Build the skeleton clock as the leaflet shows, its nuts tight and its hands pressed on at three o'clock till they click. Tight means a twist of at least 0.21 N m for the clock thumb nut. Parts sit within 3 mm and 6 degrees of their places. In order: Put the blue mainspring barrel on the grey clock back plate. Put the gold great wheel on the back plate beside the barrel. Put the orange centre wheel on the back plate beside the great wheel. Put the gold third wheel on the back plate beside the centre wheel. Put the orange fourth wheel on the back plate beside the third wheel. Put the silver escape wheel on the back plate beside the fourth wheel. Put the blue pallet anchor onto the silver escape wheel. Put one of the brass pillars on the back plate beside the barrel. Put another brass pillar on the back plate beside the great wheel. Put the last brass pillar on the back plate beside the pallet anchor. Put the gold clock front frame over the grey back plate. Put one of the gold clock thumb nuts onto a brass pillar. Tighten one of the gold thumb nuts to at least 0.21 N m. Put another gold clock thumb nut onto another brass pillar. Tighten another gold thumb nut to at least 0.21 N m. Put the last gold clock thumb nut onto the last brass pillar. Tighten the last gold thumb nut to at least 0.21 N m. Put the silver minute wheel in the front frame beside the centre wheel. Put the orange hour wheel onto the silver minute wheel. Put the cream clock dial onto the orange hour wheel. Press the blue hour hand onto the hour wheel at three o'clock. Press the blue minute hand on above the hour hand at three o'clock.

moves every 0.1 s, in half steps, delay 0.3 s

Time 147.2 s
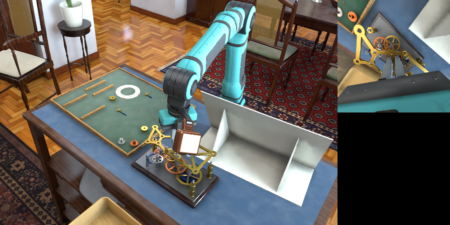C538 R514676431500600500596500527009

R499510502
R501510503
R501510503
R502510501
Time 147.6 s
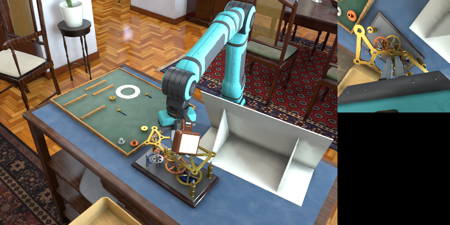C538 R514677431500600499596500527009

R500510500
R500510500
R499510502
R501510503
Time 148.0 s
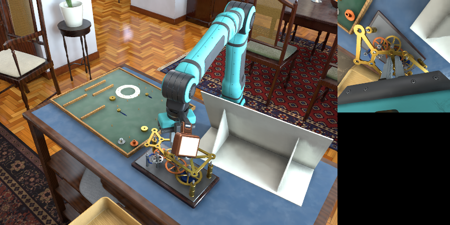C538 R514679431500600499596500527009

R501510503
R501512503
R499512502498500499500
R499512502
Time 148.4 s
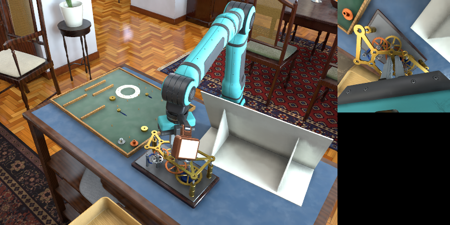C538 R514682431500600500596500527009

R500510500
R502510501
R502510501
R501510503
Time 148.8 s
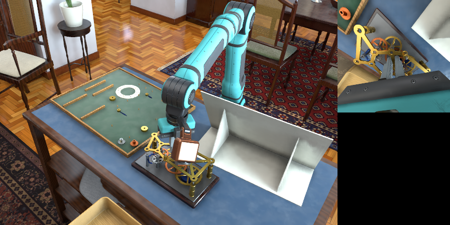C538 R514684431500600499596500527009

R499512502
R499510502
R499508502
R502506501
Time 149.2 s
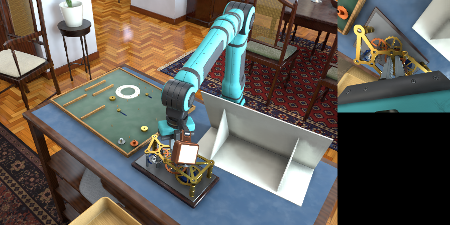C538 R514687430500600499596500527009

R502504501
hold
hold
R499498502498500499514
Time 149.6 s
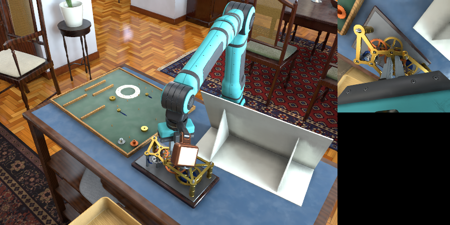C538 R514689431500600499596500527009

R499500502500500500507
hold
R501488503
R501468503
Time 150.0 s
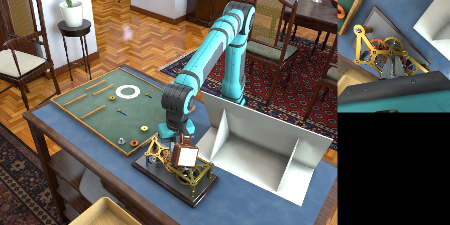C538 R514689430500600499596500527023

R498444506
R493426514500500500506
R479430535500498500500
R464448566500496500506
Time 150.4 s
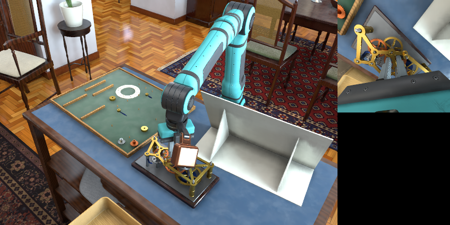C538 R514688430500600499596500527016

R446478591500494500500
R435504610500492500506
R430524619502490501500
R426534624502490501505
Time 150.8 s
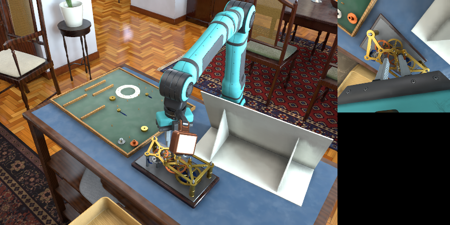C538 R511679434500600499596500528027

R428538623502490501500
R429542621500490500505
R433548616500492500500
R435554610499492502500
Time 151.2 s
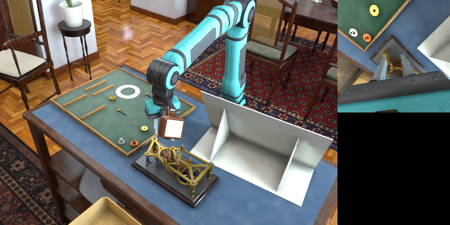C538 R501681452500600500595500532038

R445556593501494503500
R460558569
R476546542502496501500
R490528522502498501504
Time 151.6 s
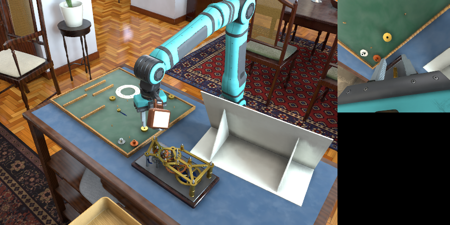C538 R490688470501600499593499537043

hold
R501502503500500500497
hold
hold
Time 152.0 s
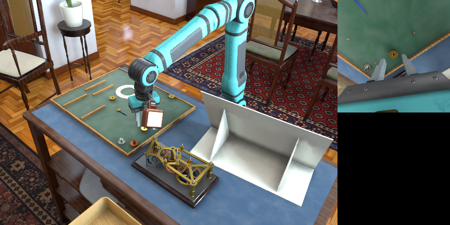C538 R484696479500600500592500539047

hold
hold
R502514501
R502532501499500502500
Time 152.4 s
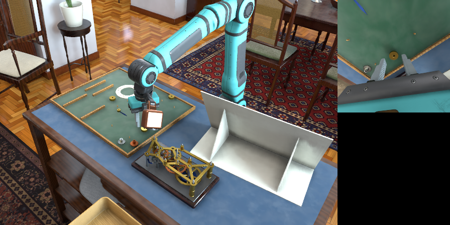C538 R484697479501600500592500539044

R502546501
R502546501
R502532501
hold
hold
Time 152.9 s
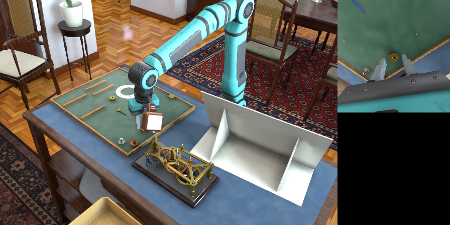C538 R484702479500600500592500539044

R502498501500500500460
R502498501500500500460
R502498501500500500460
hold
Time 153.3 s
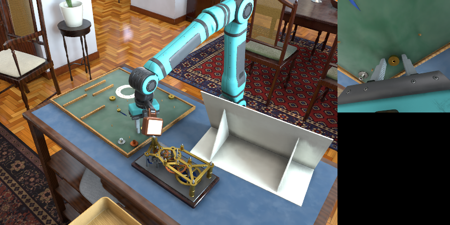C538 R484705479500600500592500539044

R502494501
R502478501
R502456501
R502422501
R503396497500496500500
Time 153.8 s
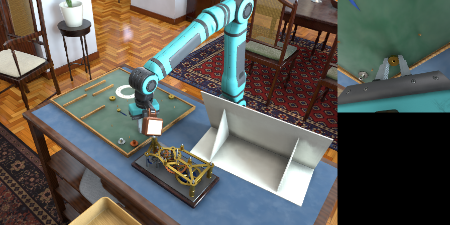C538 R484705479500600500592500539027

R514384479500488500500
R526386458500478500500
R539408433500466500500
R549432418500458500500
